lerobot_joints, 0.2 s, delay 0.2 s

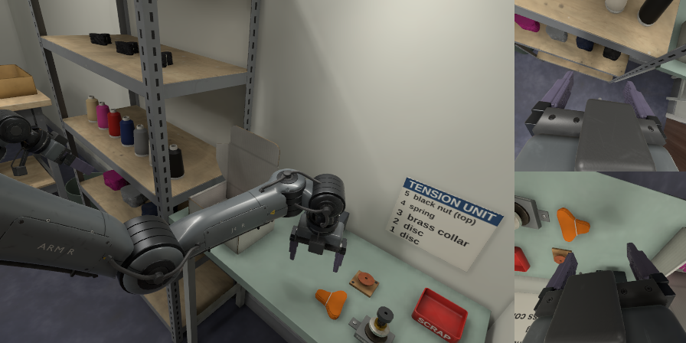R joints 38 13 18 61 45 -94 99, 592 -512 909, 16 0 -99, -25 97 -4, 94. L joints -15 12 -13 133 16 -78 2, 441 220 957, 63 0 -78, 0 -100 1, 94. Torso joints 478. Base. Camera 70 -634 1440, 74 44 -51, 55 -83 9
{"right_j1.pos": 38.1, "right_j2.pos": 13.4, "right_j3.pos": 17.6, "right_j4.pos": 61.0, "right_j5.pos": 45.0, "right_j6.pos": -93.6, "right_j7.pos": 98.6, "right_grip.pos": 100, "left_j1.pos": -14.7, "left_j2.pos": 11.9, "left_j3.pos": -13.0, "left_j4.pos": 132.8, "left_j5.pos": 15.6, "left_j6.pos": -77.7, "left_j7.pos": 2.1, "left_grip.pos": 100, "t1.pos": 477.6, "forward.pos": 0.0, "left.pos": 0.0, "turn_left.pos": 0.0}

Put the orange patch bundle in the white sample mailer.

{"right_j1.pos": 39.7, "right_j2.pos": 14.9, "right_j3.pos": 28.6, "right_j4.pos": 57.7, "right_j5.pos": 42.5, "right_j6.pos": -88.4, "right_j7.pos": 104.7, "right_grip.pos": 100, "left_j1.pos": -14.8, "left_j2.pos": 11.8, "left_j3.pos": -12.8, "left_j4.pos": 132.7, "left_j5.pos": 15.5, "left_j6.pos": -77.6, "left_j7.pos": 1.9, "left_grip.pos": 100, "t1.pos": 478.4, "forward.pos": 0.0, "left.pos": -0.1, "turn_left.pos": 0.0}
